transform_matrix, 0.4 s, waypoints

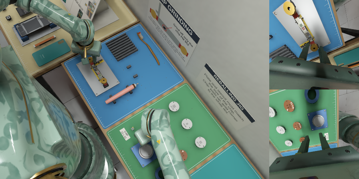R 348 -189 117, 1 0 -100, -100 0 -1, 34. L 332 239 51, -1 0 -100, -74 67 1, 33. Base. Camera 189 -283 990, 23 29 -93, 84 -55 3
right matrix: -0.004 -1.000 0.008 0.348 -1.000 0.004 -0.002 -0.189 0.002 -0.008 -1.000 0.117; gripper: 0.034
left matrix: -0.672 -0.741 -0.009 0.332 -0.741 0.672 0.002 0.239 0.005 0.008 -1.000 0.051; gripper: 0.033
base: 0.000 0.000 0.000

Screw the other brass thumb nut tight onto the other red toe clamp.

right matrix: -0.004 -1.000 0.008 0.349 -1.000 0.004 -0.002 -0.189 0.002 -0.008 -1.000 0.117
left matrix: 0.236 -0.972 -0.010 0.331 -0.972 -0.236 0.004 0.239 -0.006 0.009 -1.000 0.051
